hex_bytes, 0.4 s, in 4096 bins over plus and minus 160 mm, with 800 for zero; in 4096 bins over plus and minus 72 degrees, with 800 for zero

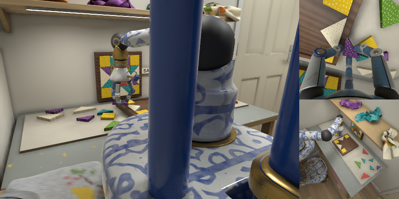R -122 267 851, -1 100 0, -92 -1 -38, 29, tips 0 -23 146, 20 11 146, -20 11 146. Base. Camera 339, 0 29 96, 100 -2 0

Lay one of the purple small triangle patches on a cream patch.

6934EF81F8047F98B8E64800800800800800800800800800800800800
